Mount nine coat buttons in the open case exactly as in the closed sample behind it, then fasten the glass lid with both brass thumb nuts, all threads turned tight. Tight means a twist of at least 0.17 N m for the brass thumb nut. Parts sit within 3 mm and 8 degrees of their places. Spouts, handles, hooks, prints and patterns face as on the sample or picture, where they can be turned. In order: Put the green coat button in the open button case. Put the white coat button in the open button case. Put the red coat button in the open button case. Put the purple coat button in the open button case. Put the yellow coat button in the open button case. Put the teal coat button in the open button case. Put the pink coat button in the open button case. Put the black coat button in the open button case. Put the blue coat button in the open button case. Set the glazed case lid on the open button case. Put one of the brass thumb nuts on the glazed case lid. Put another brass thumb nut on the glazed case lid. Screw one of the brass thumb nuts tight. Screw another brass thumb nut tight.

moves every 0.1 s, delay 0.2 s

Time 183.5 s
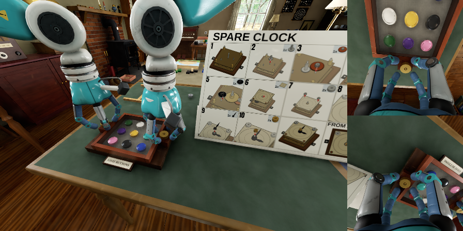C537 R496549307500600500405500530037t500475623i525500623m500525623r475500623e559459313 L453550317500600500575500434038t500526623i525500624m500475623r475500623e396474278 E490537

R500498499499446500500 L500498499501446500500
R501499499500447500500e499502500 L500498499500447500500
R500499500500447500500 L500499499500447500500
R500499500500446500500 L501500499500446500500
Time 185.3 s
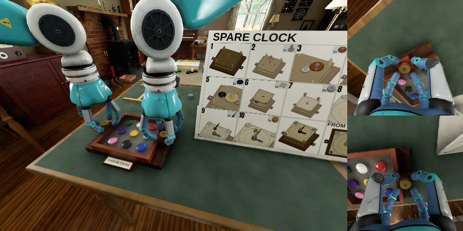C537 R496549307500600500541500409036t500475623i525500623m500525623r475500623e559461313 L453551317500600500500500600036t500525623i525500624m500475623r475500623e395481276 E490537

R501499499t500504500i495500500m500495500r505500500 Lt500494500i494500500m500505500r500500499
Rt500504500i495500500m500495500 L499499499t500494500i494500499m500505500r499500499
R500499499500503500500t500504500i495500500m500495500r505500500 L499499499500503500500t500494500i494500500m500505500
R500499499500520500500t500504500i495500500m500495500r505500500e499499500 L500499499500519500500t500496498i493500497m500506498r507500498
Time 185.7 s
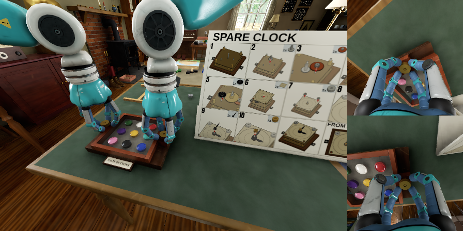C537 R496550307500600500541500409025t500481623i520500623m500519623r481500623e559461313 L453551316500600500500500600024t500518624i518500624m500480623r477500623e395481276 E490537

R500499499500537500500t500504500i495500500m500499500r501500500 L501499499500537500500t500488493i482500490m500517491r519500492
R500499500500545500500t500504501i495500500r499500500 L501499499500546500500t500481488i474500482m500526483r528500485
R500499500501547500500t500503498i494500497m500492497r507500497e498498500 L502499499500547500500t500478487i473500482m500527482r525500485e502492502
R500499500501548500500t500510494i483500490m500479489r519500490 L503498498500548500500t500479487i476500483r527500483
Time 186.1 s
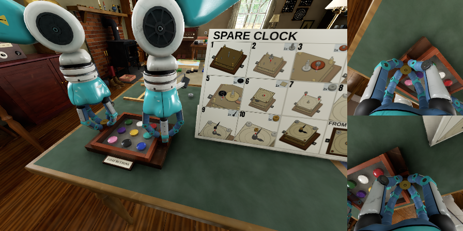C537 R496549307500600500496500400020t500485623i516500624m500518624r482500623e560460313 L453551317500600500544500590018t500517623i512500621m500485622r481500622e395479277 E490537

R499499500500547500500t500516489i473500481m500468480r528500483 L504498497499549500500i481500486m500523485r529500483
R498499501500547500500t500517489i470500479m500468478r527500482e499501500 L505498497499549499500i485500489m499520487
R498498502501548500500 L505498497500549499500t500485490i489500492m499519488
R498498502502548500500m500470480r525501483 L503498497500549500500t499487492i488500492m498520487r534500482
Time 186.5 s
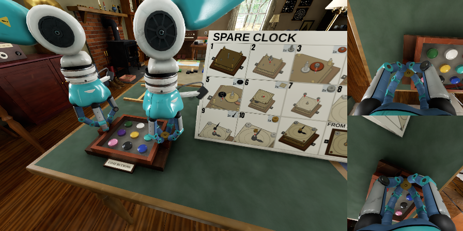C537 R497549306500600499432499426016t500486622i515500623m500516623r486500622e559460313 L452551317500600500591500541009t500510621i505500618m500489620r475500622e395477277 E490537

R498498502501547500500i471501479r525501483e497497499 L502498497500549500500t500486491i484500488m500521486
R499498501501547500500i471501479m501470480r526501483 L502498498500549500500m500521485r534500482
R499499500501545500500 L501499499500545500500t500485490
R501500500500529500500 L500500498500528500500t500487491i487500490
